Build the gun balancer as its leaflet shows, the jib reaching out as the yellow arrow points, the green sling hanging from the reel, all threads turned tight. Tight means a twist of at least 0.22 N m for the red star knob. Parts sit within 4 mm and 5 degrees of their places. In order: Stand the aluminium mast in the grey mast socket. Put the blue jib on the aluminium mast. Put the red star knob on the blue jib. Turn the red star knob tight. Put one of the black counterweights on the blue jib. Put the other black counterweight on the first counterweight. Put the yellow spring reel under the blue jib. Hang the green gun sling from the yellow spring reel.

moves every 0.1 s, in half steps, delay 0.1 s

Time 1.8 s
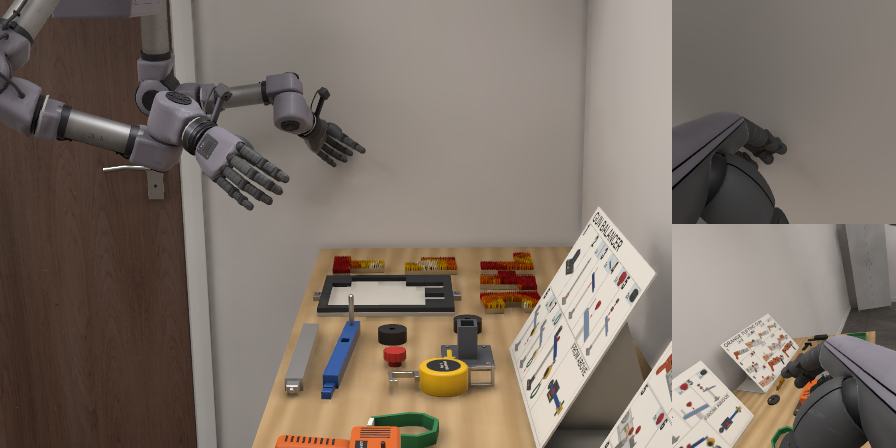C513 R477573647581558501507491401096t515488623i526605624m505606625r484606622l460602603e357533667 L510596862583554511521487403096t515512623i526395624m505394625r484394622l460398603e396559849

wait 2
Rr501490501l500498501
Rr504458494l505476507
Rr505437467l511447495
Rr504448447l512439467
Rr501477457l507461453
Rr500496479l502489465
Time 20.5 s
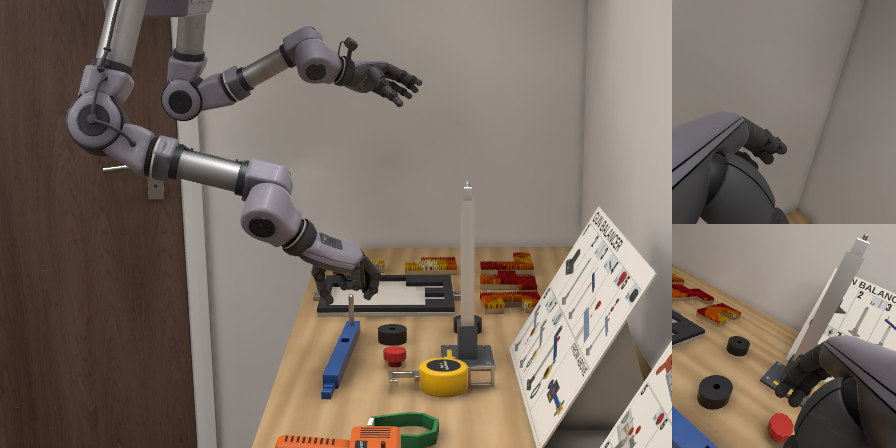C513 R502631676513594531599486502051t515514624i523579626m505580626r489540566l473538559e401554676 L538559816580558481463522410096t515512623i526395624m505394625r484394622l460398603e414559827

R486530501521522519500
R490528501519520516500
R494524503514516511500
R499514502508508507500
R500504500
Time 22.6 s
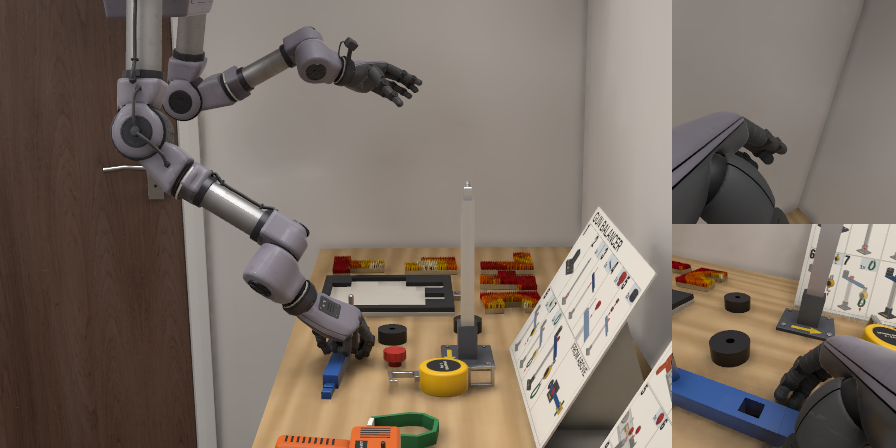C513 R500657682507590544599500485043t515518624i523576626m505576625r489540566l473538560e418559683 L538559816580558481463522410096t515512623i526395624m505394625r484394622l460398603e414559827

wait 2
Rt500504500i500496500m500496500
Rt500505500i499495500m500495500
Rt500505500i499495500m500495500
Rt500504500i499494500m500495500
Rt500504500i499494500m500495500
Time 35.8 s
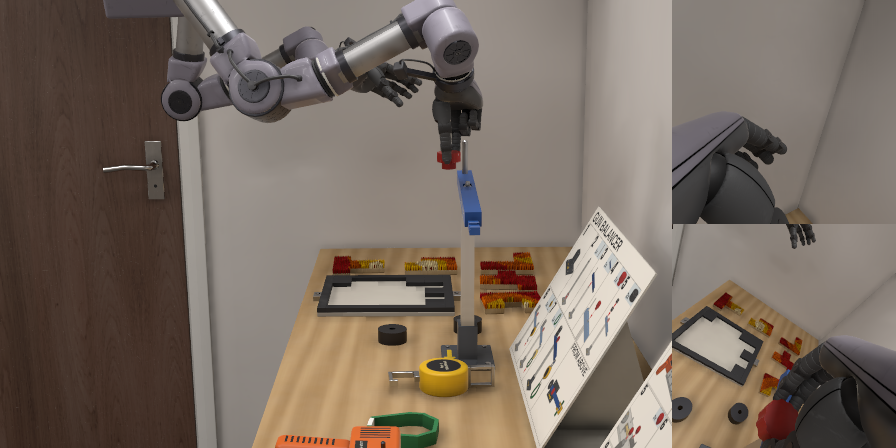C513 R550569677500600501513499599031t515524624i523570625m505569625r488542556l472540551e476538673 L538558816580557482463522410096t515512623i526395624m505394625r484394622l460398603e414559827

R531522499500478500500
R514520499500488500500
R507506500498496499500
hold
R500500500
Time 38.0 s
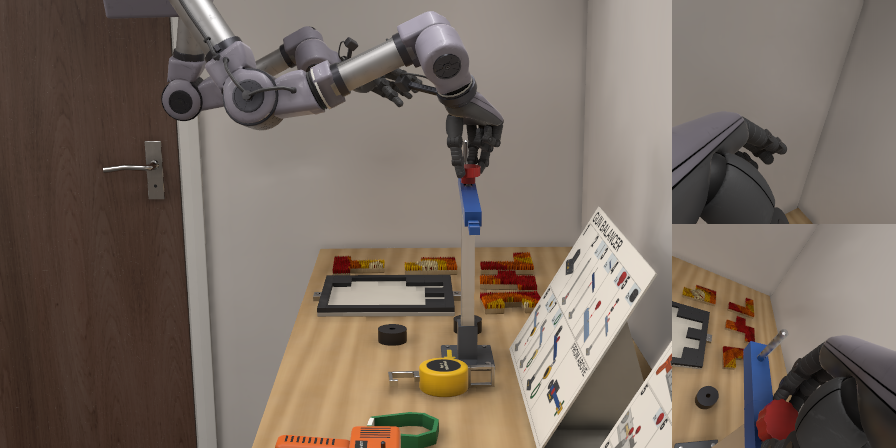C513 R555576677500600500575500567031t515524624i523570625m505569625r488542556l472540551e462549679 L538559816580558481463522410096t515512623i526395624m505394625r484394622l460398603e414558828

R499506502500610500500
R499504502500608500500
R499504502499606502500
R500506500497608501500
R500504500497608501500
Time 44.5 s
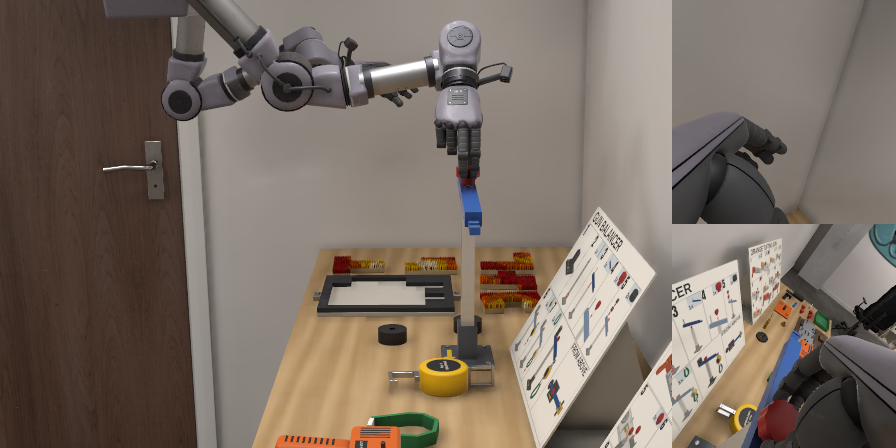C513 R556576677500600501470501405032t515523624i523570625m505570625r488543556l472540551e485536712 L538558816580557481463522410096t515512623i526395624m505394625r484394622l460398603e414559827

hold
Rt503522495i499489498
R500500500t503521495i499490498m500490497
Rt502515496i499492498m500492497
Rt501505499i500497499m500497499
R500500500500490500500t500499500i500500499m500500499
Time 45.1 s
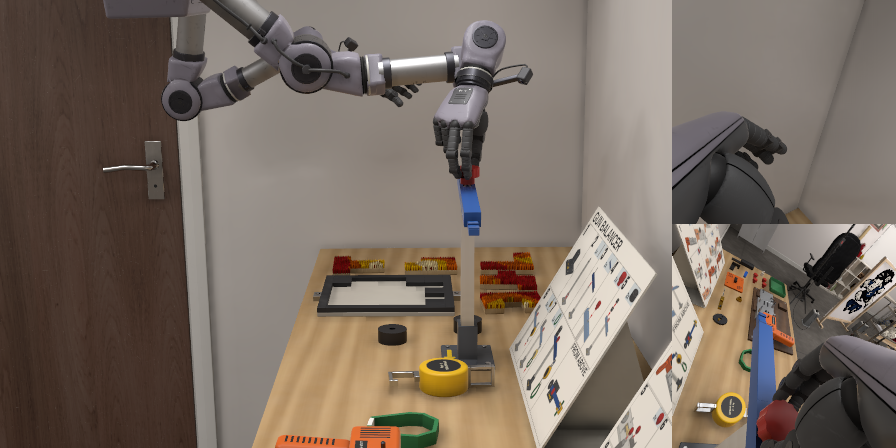C513 R555576676500600501452500412032t515523624i523570626m505570625r488543556l472540551e487533711 L538559816580558481463522410096t515512623i526395624m505394625r484394622l460398603e414559827

R502500501500452500500i500501500m500501500
R501502503500412500500i500501500m500501500
R498502503500394500500t499500499i500501500m500501500
R497500501498394499500t499498500i500503500m500503500
R500500500499392497500t499495500i500505500m500505500r500499503l500499502
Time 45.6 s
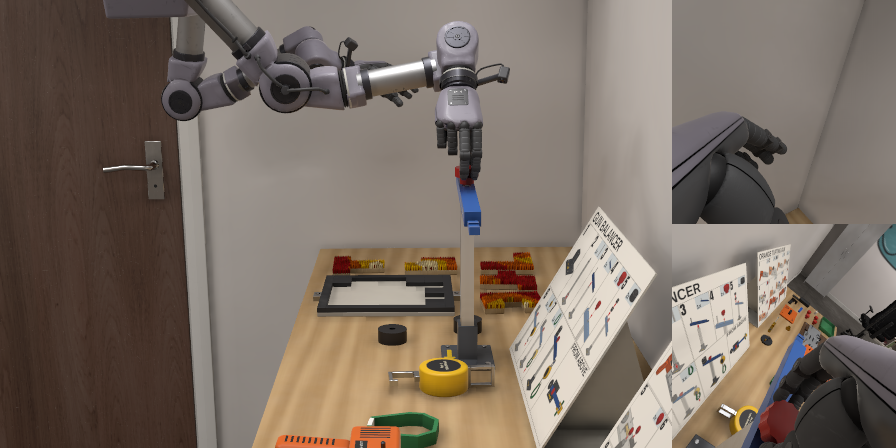C513 R556577677499600501514501401037t515521624i523572625m505572625r488543556l472540551e472546714 L538559816580558481463522410096t515512623i526395624m505394625r484394622l460398603e414559828

R498500499499390497500t500496500m500504500r500499505l500499504
R498498499499390497500t500498500r500499505l500499504
R499498502501390498500r500499506l500499505
R499498502501392498500r500499505l500499504
R500498500501390498500r500499504l500499504
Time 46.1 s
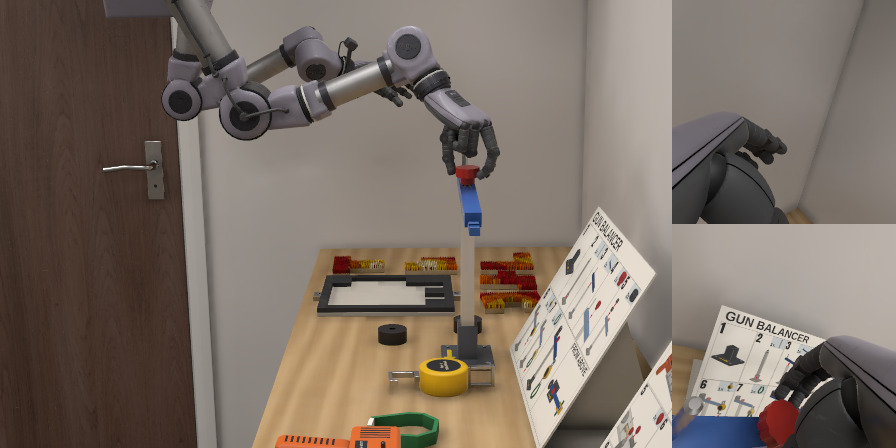C513 R555577677499600500591501459045t515517624i523577625m505577625r489541563l473539557e458554702 L538559816580558481463522410096t515512623i526395624m505394625r484394622l460398603e414558828

R498498499501390498500
R500498500503390499500r500499501
R500498500503390499500
R498498499503390499500r500500501
R498498499503392499500
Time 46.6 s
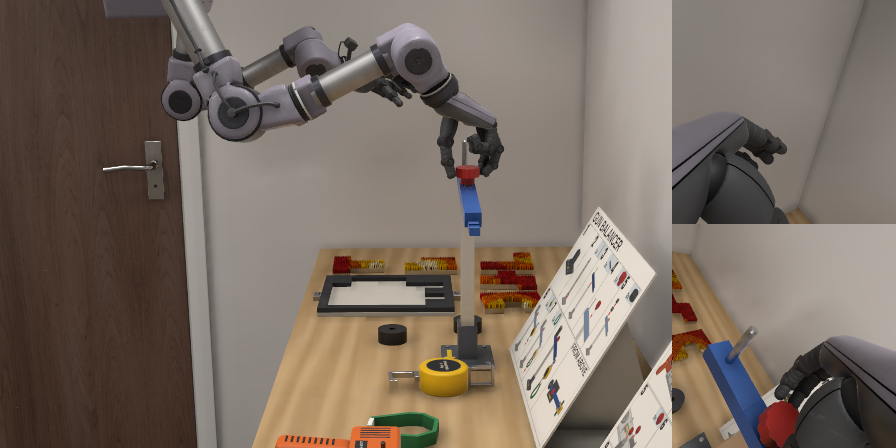C513 R555577677500600499583501556045t515517624i523577625m505577625r489540566l473538559e463549679 L538559816580558481463522410096t515512623i526395624m505394625r484394622l460398603e414558828

R499498497503390499500
R502498497504390500500
R501496498503400502500
R499494502502434501500
hold
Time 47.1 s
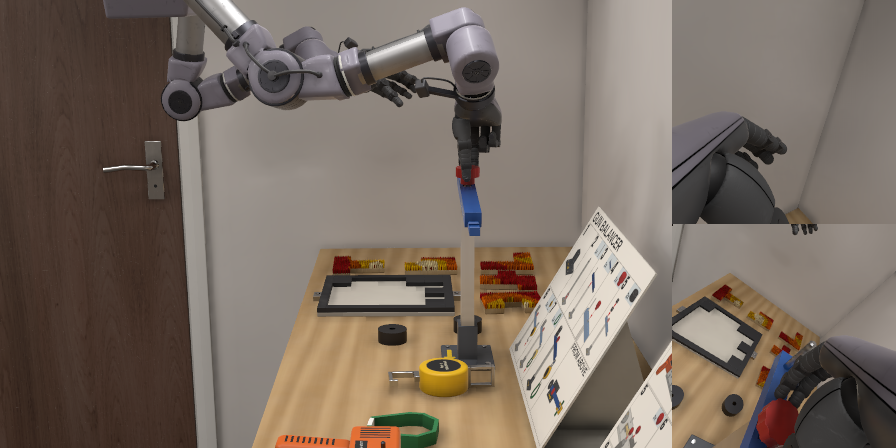C513 R555576677501600501503499600045t515517624i523577625m505577625r489540566l473538560e483533677 L538558816580557481463522410096t515512623i526395624m505394625r484394622l460398603e414559827

hold
hold
Rt500502500i500498500m500498500
R500502500500504500500t500505500i500495500m500495500
Rm500495500
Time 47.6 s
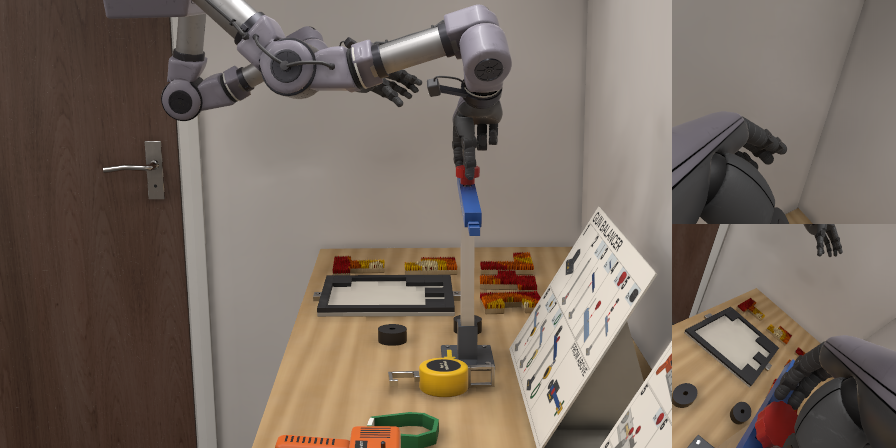C513 R555576677500600501499499600043t515518624i523576625m505576625r489540566l473538560e483533677 L538559816580558481463522410096t515512623i526395624m505394625r484394622l460398603e414559827

R500500500500512500500t500505500i500495500m500495500
R503500499500548500500t500504500i500496500m500496500
R500502500500586500500t501507499i500496499m500497499r500500499
R497502501500604500500t503523494i499489497m500490496r500500497l500500498
R499502502502610501500t505537487i499483495m500484494
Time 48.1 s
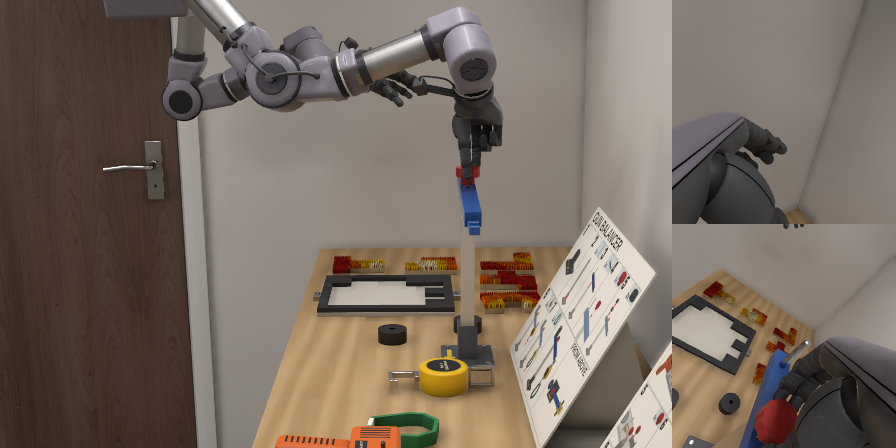C513 R555576677500600500542500591034t514521624i523571625m505570625r489540566l473538559e470543675 L538559816580558481463522410096t515512623i526395624m505394625r484394622l460398603e414558828

R502500504503610499500t505535487m500485494r500500497l500500497
R502500501500610500500i498481495m500483494r500500497
R502500501498610499500t505531489i499482495m500484494l500500498
R502500501498608499500t504528491i499484496m500486495r500500497l500500498
R502500501498608499500t504524493i499486497m500488496r500500497l500500498
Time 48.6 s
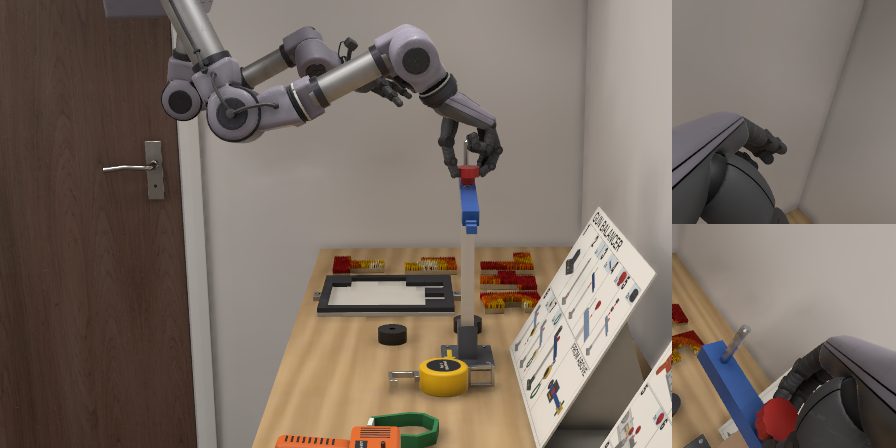C513 R555577677500600501599500512031t514524624i523571625m505570625r489540561l473538556e457554692 L538559816580558481463522410096t515512623i526395624m505394625r484394622l460398603e414559827

R503500499497608501500t503521494i499488497m500490497l500500498
R502500501499608502500t503517496i499490498m500491498r500501497l500501498
R502500501499608502500t502515497i499491498m500493498l500501498
R502500501497608501500t502514497l500501498
R502500501496610502500i499492498m500494498r500501499l500501498
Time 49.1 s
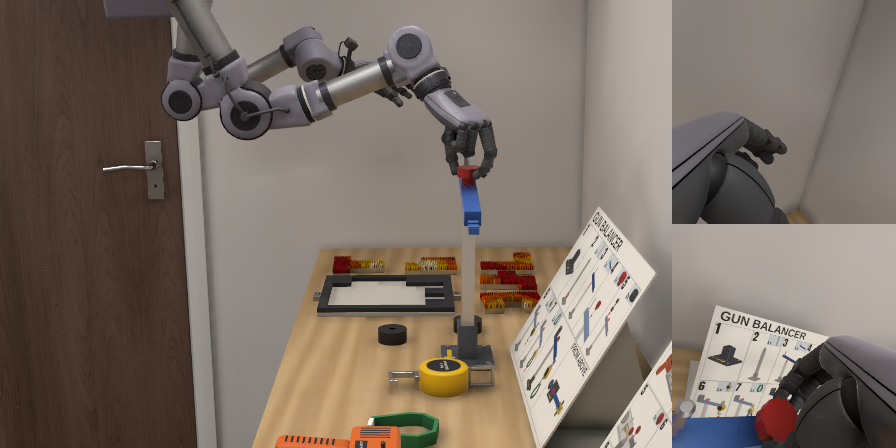C513 R555577677500600502564501423032t514523624i523571625m505570625r488541557l473539553e465551712 L538559816580558482463522410096t515512623i526395624m505394625r484394622l460398603e414559827

R503500499498608503500
R501500498499610502500t503518496i499490498m500492498r500502499l500501499
R501500498499608502500t503520495m500491497
R498500499498600503500t503521495i499489498
R498500499498566503500
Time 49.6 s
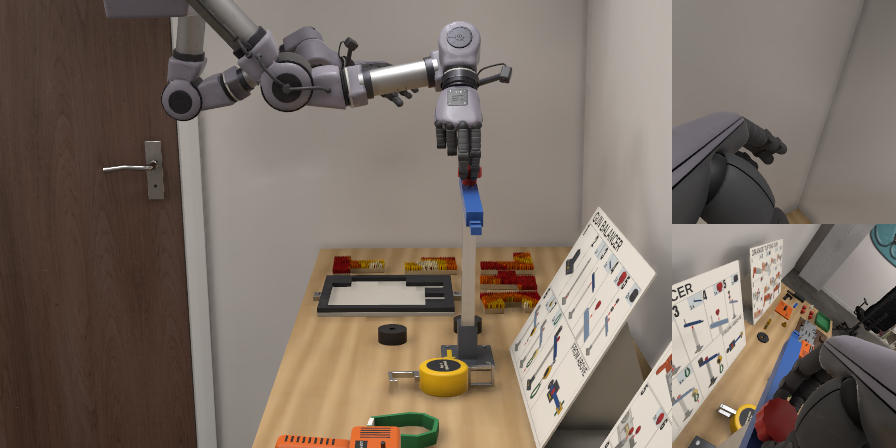C513 R556577677501600501469501405032t514523624i523570625m505569625r488543556l472540551e485536712 L538559816580558481463522410096t515512623i526395624m505394625r484394622l460398603e414559827

Rt503520495
hold
Rt503518496i499490498m500492498
Rt502513497i499493498m500494498
Rt501505499i500498499m500498499
R500500500500490500500t500499500i500501500m500500499
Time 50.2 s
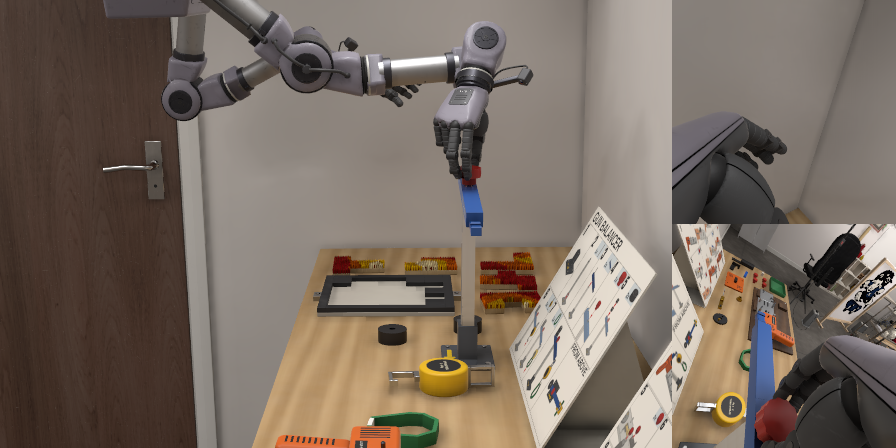C513 R555577677500600500452500412033t514522624i523571626m505570625r488543556l472540551e487533711 L538559816580558481463522410096t515512623i526395624m505394625r484394622l460398603e414559827

R500500500500452500500m500501500
R500502500500414500500i500501500m500501500
R499502502500396500500t500499500m500501500
R499500502501390498500t500497500i500502500m500503500
R499500502499392497500t500495500i500505500m500505500r500499503l500499502
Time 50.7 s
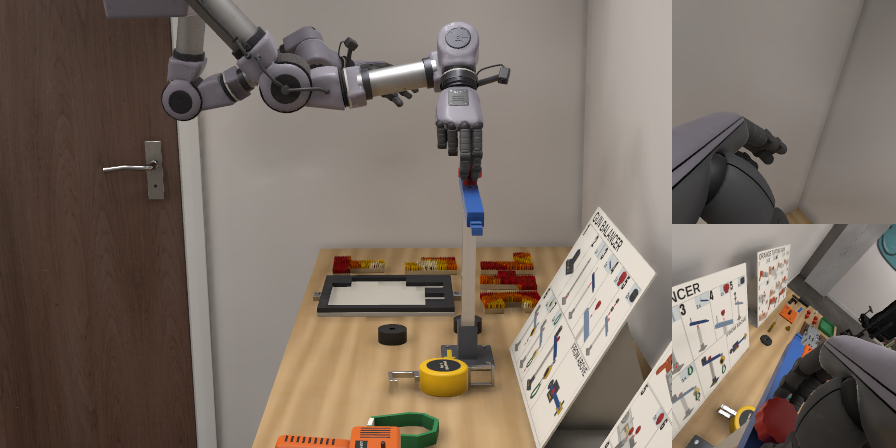C513 R556577677499600501514501401037t514520624i523573625m505571625r488543556l472540551e472546714 L538559816580558481463522410096t515512623i526395624m505394625r484394622l460398603e414559828

R498500499499392497500t500497500i500504500r500497506l500499504
R500500500499392497500i500502500r500497506l500499505
R500498500499390497500r500498506l500499505
R499498502501390498500r500500505l500499504
R499498502501392498500l500499503
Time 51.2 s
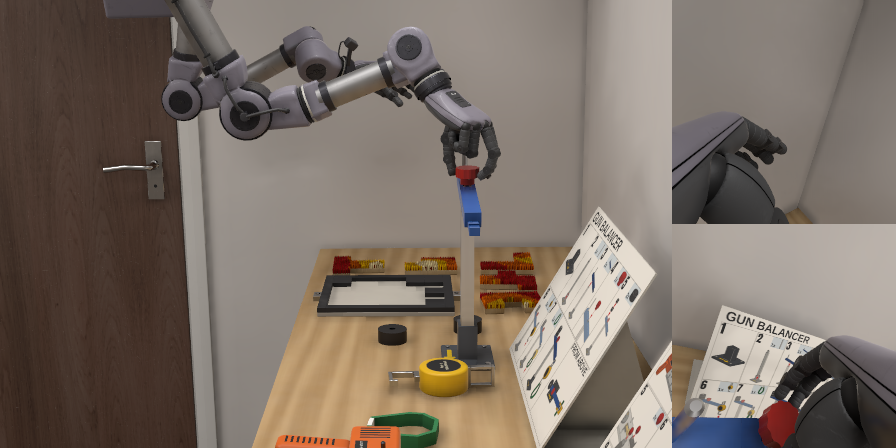C513 R555577677499600500591500459045t514517624i523577626m505576625r489540563l473539557e458554702 L538559816580558481463522410096t515512623i526395624m505394625r484394622l460398603e414558828

R500498500503390499500r500500502l500499502
R498500499503392499500
R498498499503390499500
R498498499503392499500
R498498499503390499500
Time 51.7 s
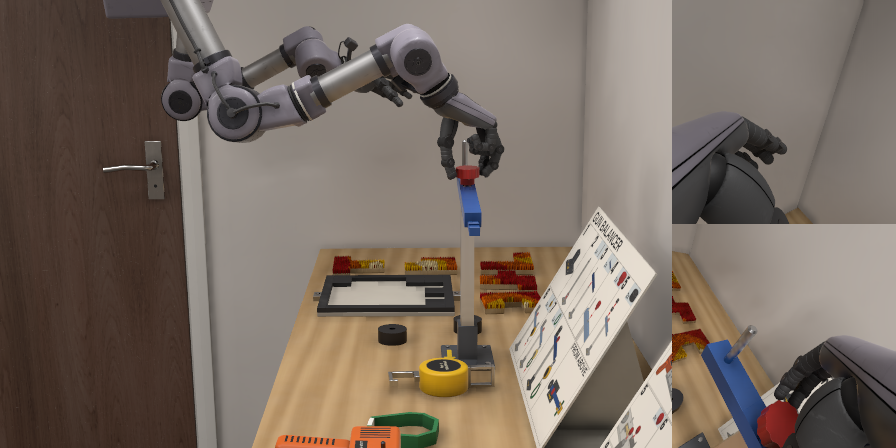C513 R555577677500600499582501557045t514517624i523577626m505576625r489540566l473537559e463549679 L538559816580558481463522410096t515512623i526395624m505394625r484394622l460398603e414558828

R499498497504392500500
R501498498503392502500
R501496498502400501500
R499496502502436501500
hold
